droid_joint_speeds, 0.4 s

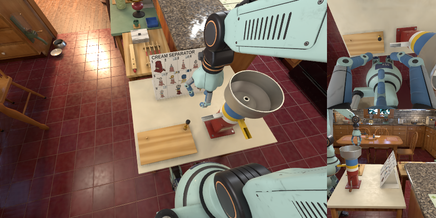R joints -5 -12 128 -2 57 128, 293 17 375, -1 -2 -100, -53 -85 2, 47, tips 0 -32 146, 27 16 147, -28 15 147. Torso joints 283. Base. Camera 36 200 795, 47 -7 -88, -15 -99 0

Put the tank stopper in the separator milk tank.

[-0.01, 0.42, 0.35, 0.02, -0.78, 0.01, 0.67, 0.000, 0.000, 0.000, 0.000, 0.000, 0.000, 0.000, 0.000, 0.000, 0.000, 0.000, 0.000, 0.000]
